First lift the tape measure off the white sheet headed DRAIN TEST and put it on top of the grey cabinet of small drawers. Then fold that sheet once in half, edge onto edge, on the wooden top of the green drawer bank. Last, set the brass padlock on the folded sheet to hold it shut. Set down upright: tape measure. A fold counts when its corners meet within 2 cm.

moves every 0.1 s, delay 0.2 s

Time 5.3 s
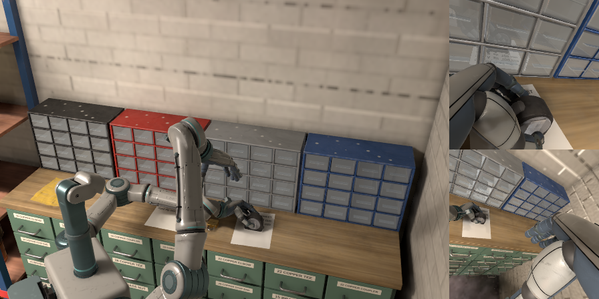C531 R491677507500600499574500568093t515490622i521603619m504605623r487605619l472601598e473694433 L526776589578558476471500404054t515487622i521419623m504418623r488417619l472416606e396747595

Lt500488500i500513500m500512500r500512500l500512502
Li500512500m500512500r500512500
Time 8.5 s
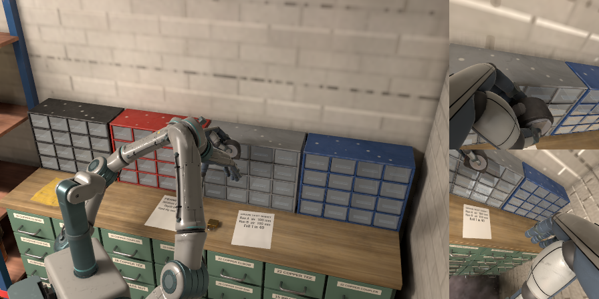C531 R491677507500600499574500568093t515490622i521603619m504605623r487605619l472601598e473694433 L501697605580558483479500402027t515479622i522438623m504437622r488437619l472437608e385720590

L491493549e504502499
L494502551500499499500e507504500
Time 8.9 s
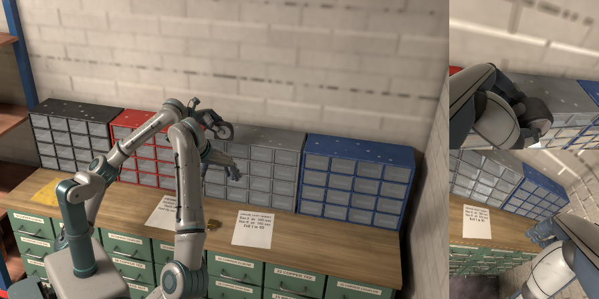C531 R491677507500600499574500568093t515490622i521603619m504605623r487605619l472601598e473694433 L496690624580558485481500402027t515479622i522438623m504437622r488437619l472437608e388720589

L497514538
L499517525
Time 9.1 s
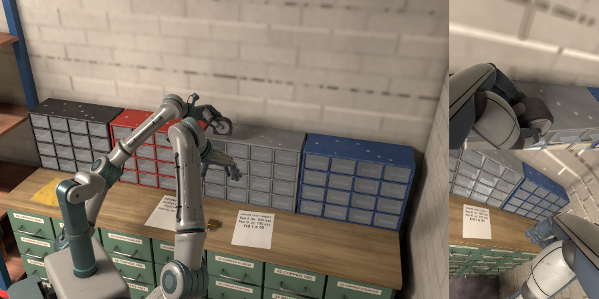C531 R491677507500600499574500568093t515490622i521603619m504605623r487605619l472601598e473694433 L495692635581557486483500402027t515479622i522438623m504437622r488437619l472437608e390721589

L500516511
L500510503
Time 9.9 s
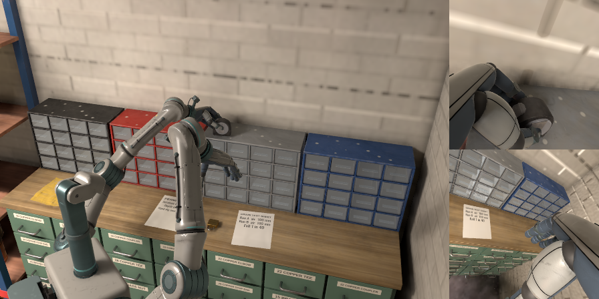C531 R491677507500600499574500568093t515490622i521603619m504605623r487605619l472601598e473694434 L495699644581557486483500401027t515479622i521438623m504437622r488437619l472437608e390724591

L499501500t503470489i500517495l500502500
L500503500
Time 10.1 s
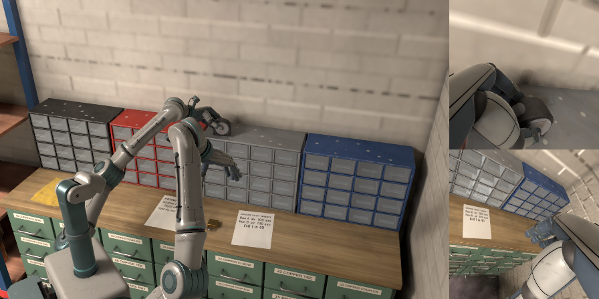C531 R491677507500600499574500568093t515490622i521603619m504605623r487605619l472601598e473694434 L495699645581557486483500401027t515479622i520438623m504437622r487437619l473437608e390724591

L500504499
L500504499
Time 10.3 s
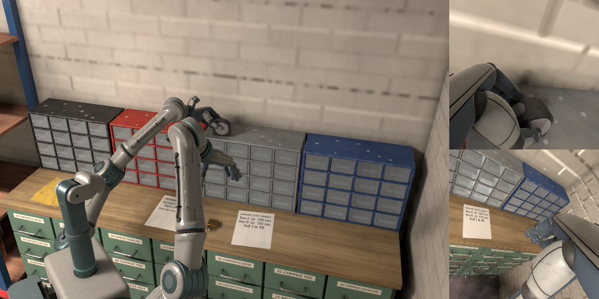C531 R491677507500600499574500568093t515490622i521603619m504605623r487605619l472601598e473694434 L495700645581557486483500401027t515479622i520437623m504437622r487437619l472438608e390725591

L500499501
hold
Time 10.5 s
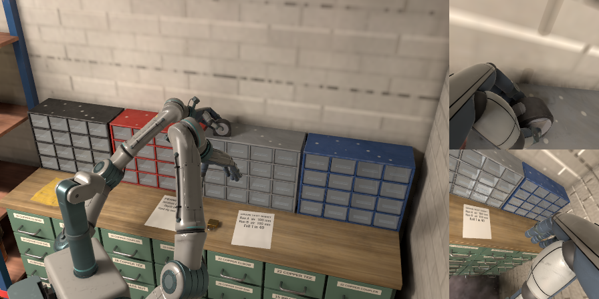C531 R491677507500600500574500568093t515490622i521603619m504605623r487605619l472601598e473694433 L495700644581557486483500401027t515479622i521437623m504437622r487437619l473438608e389725591

hold
hold
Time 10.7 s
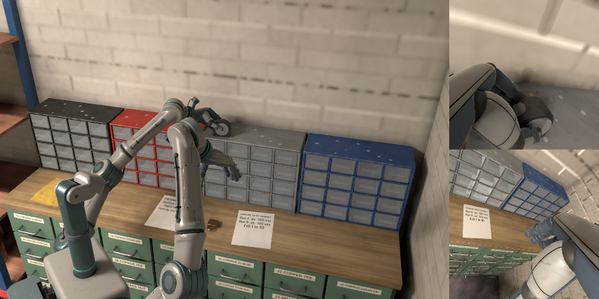C531 R491677507500600500574500568093t515490622i521603619m504605623r487605619l472601598e473694433 L495700645581557486483500401027t515479622i521437623m504437622r487438619l473438608e390725591

hold
hold
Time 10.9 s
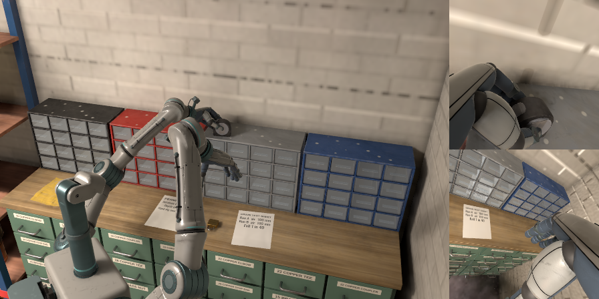C531 R491677507500600499574500568093t515490622i521603619m504605623r487605619l472601598e473694433 L495700645581557486483500401027t515479622i521437623m504437622r487438619l473438608e390724591

L500500499t501481495i500511498m500503499r500502500l500499500
Lt500497500i500502500m500501500r500501500l500501500
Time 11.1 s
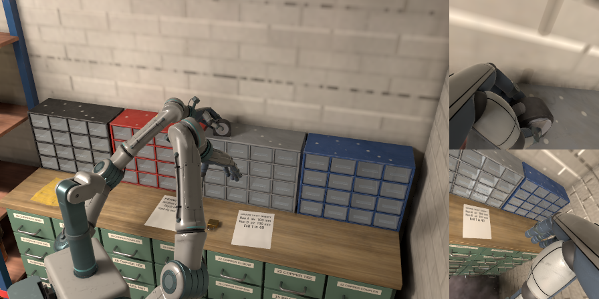C531 R491677507500600499574500568093t515490622i521603619m504605623r487605619l472601598e473694433 L495700645581557486483500401027t515479622i521437623m504437622r487438619l473438608e390725591

Lt500502500i500498500m500498500r500498500l500498500
Lt500503499i500496500m500496500r500496500l500496500
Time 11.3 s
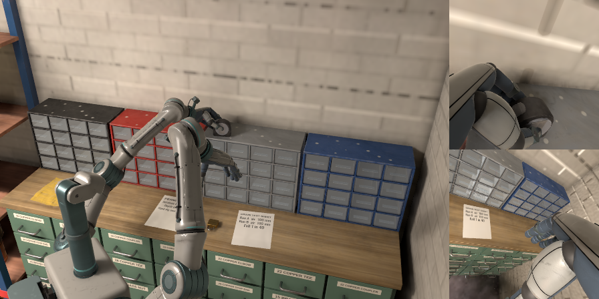C531 R491677507500600499574500568093t515490622i521603619m504605623r487605619l472601598e473694434 L495700645581557486483500401027t515479622i521437623m504437622r487437619l473438608e389725591

Lt500505499i500488500m500491500r500488500l500490500
Lt500516499i500478499m500480500r500482500l500475496
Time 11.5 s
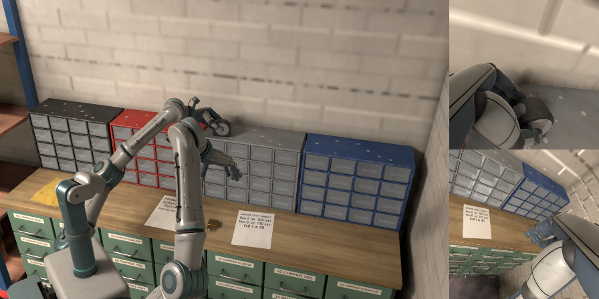C531 R491677507500600499574500568093t515490622i521603619m504605623r487605619l472601598e473694434 L495700644581557486483500401030t515481622i521437623m504436622r487437620l473438608e389725591

Lt500511500i500481499l499480497
Lt500505500i500489500m500488500r500488500l500488497
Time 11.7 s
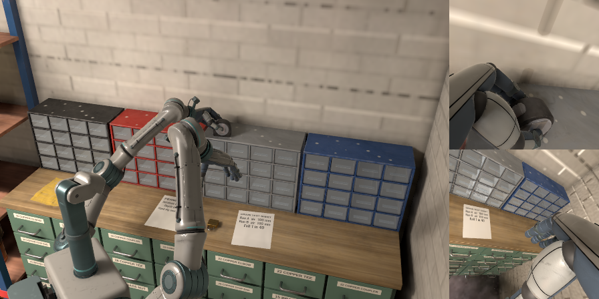C531 R491677507500600499574500568093t515490622i521603619m504605623r487605619l472601598e473694433 L495700644581557486483500401041t515485622i521429623m504429623r487429620l473430608e389725591

Lt500499500l500496499
Lt500498500
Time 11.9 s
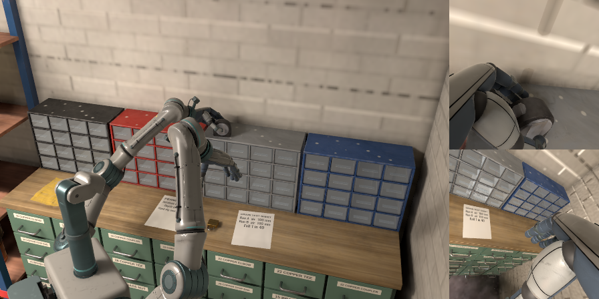C531 R491677507500600499574500568093t515490622i521603619m504605623r487605619l472601598e473694433 L495700644581557486483500401064t515494622i521415623m504416623r487419620l472414605e389725591

hold
hold
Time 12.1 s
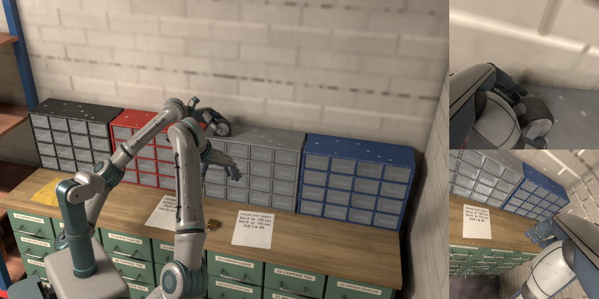C531 R491677507500600499574500568093t515490622i521603619m504605623r487605619l472601598e473694433 L495700644581557486483500401065t515493622i521413623m504414623r487414620l472412605e389725591

L497497501
L488491502
L478482502
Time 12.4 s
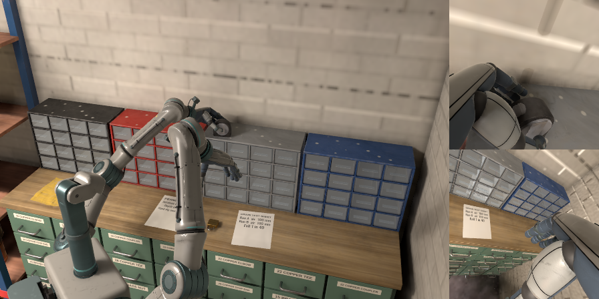C531 R491677507500600499574500568093t515490622i521603619m504605623r487605619l472601598e473694433 L495700644581557486483500401063t515492622i521413623m504414623r487413620l472412605e389724591

L469474501501501501500
L466475493502504502500
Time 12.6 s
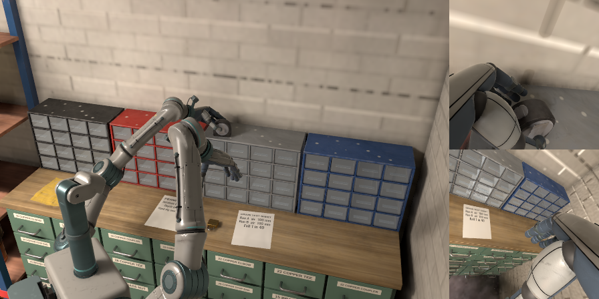C531 R491677507500600499574500568093t515490622i521603619m504605623r487605619l472601598e473694433 L492698645581557486483500401063t515492622i521413623m504414623r487413620l472412605e387723591

L471483475505508503500
L481494461507512504500e474508507
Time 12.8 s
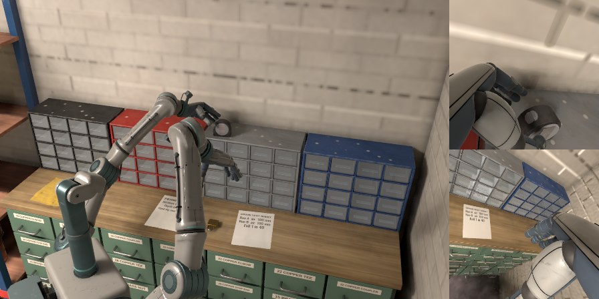C531 R491677507500600499574500568093t515490622i521603619m504605623r487605619l472601598e473694433 L484692645580558486482501402063t515492622i521413623m504414623r487413620l472412605e383721591

L489502453508514505500e479511507
R502505501501499500500 L495509452508515506500
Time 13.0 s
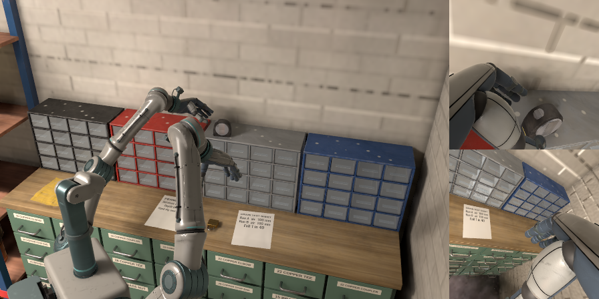C531 R491677507500600500574500568093t515490622i521603619m504605623r487605619l472601598e473694433 L479689640578560484477503403063t515492622i521413623m504414623r487413620l472412605e380722591

R504516503502495500500 L498513455508515506500
R507529505503490499500 L500516460508515506500
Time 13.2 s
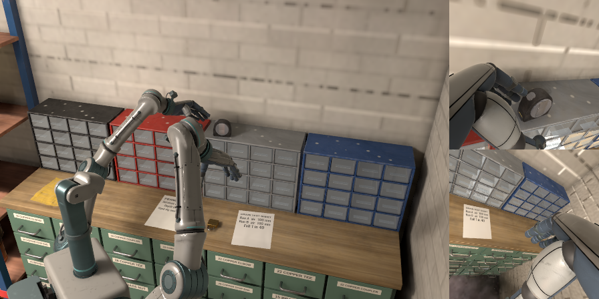C531 R491677507500600500574500568093t515490622i521603619m504605623r487605619l472601598e474694433 L476690627573565479465510407063t515492622i521413623m504414623r487413620l472412605e373725594

R511541507505486499500e535536483 L503521465508516507500
R513548509507484500500e537545482 L506525472508516507500
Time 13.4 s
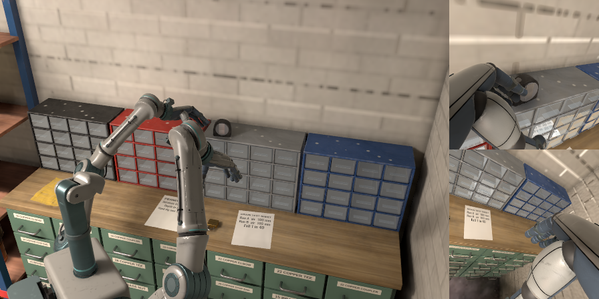C531 R491680508500600501572499570093t515490622i521603619m504605623r487605619l472601598e476696432 L475693620569568476457513411063t515492622i521413623m504414623r487413620l472412605e371726594

R514552510507483500500e531547481 L508529480508515506500
R513553510507483499500e525548480 L508533485508515506500
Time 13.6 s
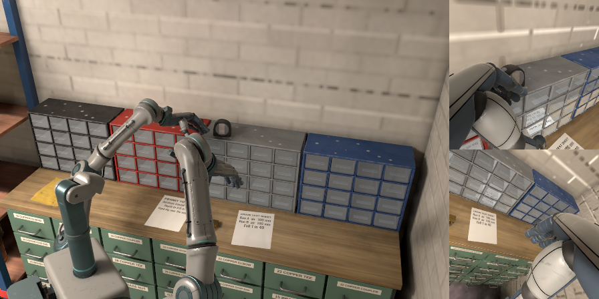C531 R494691510501600506561495579093t515490622i521603619m504605623r487605619l472601598e487709426 L475699611561574473444517419063t515492622i521413623m504414623r487413620l472412605e369729595

R512553510507483499500e520548481 L508536489508515506500
R512552510507483500500e514546481 L510537492508515506500
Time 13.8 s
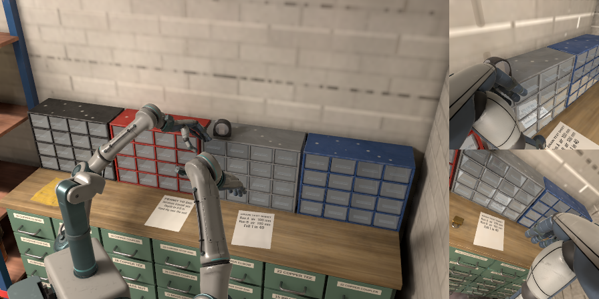C531 R497703512501599511550490586093t515490622i521603619m504605623r487605619l472602598e493719421 L477705606555579471434519427063t515492622i521413623m504414623r487413620l472412605e368732596

R513552510507482500500e508542481 L511537493508515506500
R514554510508482499500e504540482 L511538493508515505500
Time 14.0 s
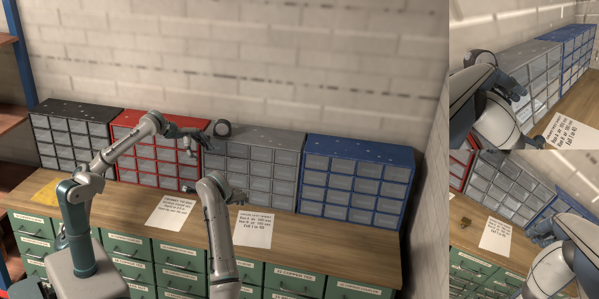C531 R499714515500599516539485591093t515490622i521603619m504605623r487605619l472602598e496729417 L479714604548583471426520436063t515492622i521413623m504414623r487413620l472412605e368734596

R513553510508483499500e502538485 L511537492508515505500
R512552510507483499500 L510537493508515506500
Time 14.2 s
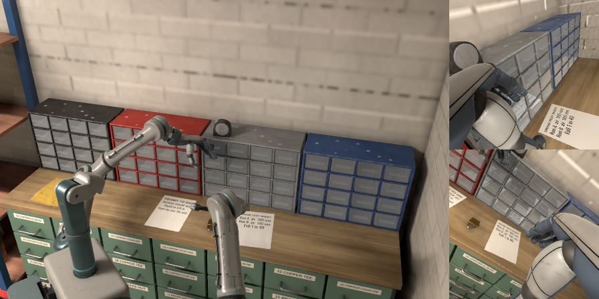C531 R502726517498598522526480594093t515490622i521603619m504605623r487605619l472602598e497738413 L481722603540587471418521447063t515492622i521413623m504414623r487413620l472412605e369737597

R513553510507483499500 L510537493508515506500
R514553511507483500500 L511538492508514506500
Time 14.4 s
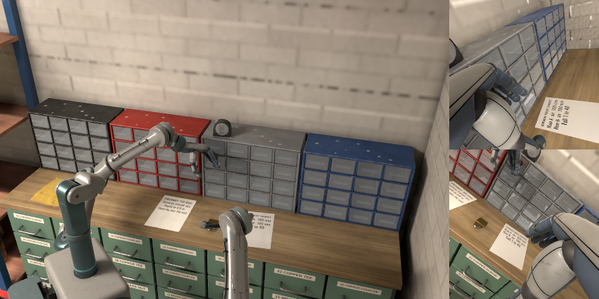C531 R505738519495596527513474596093t515490622i521603619m504605623r487605619l472602598e497746410 L483730601534590472412520458063t515492622i521413623m504414623r487413620l472412605e371738597

R514552511507483500500 L511538492508514506500e513512502
R514554510507482499500 L511538493508515505500
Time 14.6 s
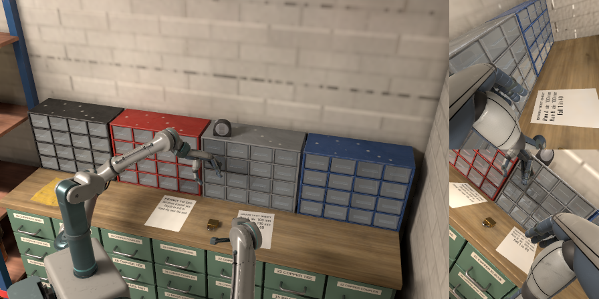C531 R508749522492595531500469595093t515490622i521603619m504605623r487605619l472602598e496751409 L485739599526593475407518469063t515492622i521413623m504414623r487413620l472412605e373740598

R514554511507482498500e503528511 L511541495508515505500
R513552511507483498500e503529515 L510542498508513505500
